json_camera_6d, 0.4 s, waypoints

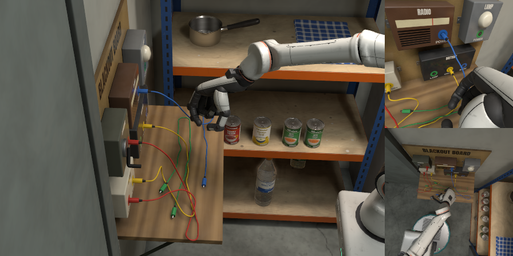R 35 3 1525, -21 94 27, -70 -34 63, 11, tips 24 44 154, 25 90 157, 9 62 105, -14 57 94, -30 55 85. Base. Camera 1160, 1 -76 -65
{"arm": {"position": [0.035, 0.003, 1.525], "rotation": [-0.681, 0.055, -0.730, -0.701, -0.337, 0.629], "gripper": 0.011, "thumb": [0.024, 0.044, 0.154], "index": [0.025, 0.090, 0.157], "middle": [0.009, 0.062, 0.105], "ring": [-0.014, 0.057, 0.094], "little": [-0.030, 0.055, 0.085]}, "base": [0.000, 0.000, 0.000]}

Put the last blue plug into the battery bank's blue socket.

{"arm": {"position": [0.055, 0.122, 1.588], "rotation": [-0.429, 0.206, -0.879, -0.882, -0.307, 0.359], "gripper": 0.011, "thumb": [0.024, 0.044, 0.154], "index": [0.025, 0.090, 0.157], "middle": [0.008, 0.061, 0.105], "ring": [-0.014, 0.057, 0.094], "little": [-0.030, 0.055, 0.085]}, "base": [0.000, 0.000, 0.000]}
